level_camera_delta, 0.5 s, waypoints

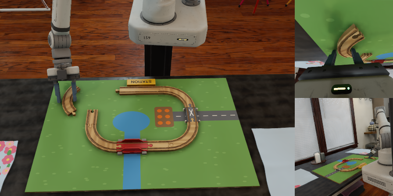R -307 802 734, 8 78 -63, 99 0 13, 48. Camera 828, 0 74 68, 100 0 0

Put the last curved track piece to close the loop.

R500501500500500500480
